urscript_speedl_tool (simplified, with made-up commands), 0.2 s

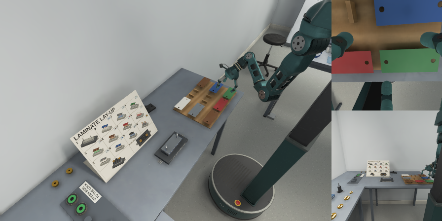R 414 836 1047, -19 98 7, 93 16 32, 103, tips 0 -60 153, 52 30 153, -52 30 153. Base. Camera 934, -1 72 69, 100 1 0

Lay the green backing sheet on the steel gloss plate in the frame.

speedl(in_tool([0.001, 0.152, 0.074, -0.43, -0.39, -0.23]), a=5)
rq_move(76)
set_thumb([0.000, 0.000, 0.000])
set_index([0.000, 0.000, 0.000])
set_middle([0.000, 0.000, 0.000])
set_base([0.000, 0.000, 0.00])
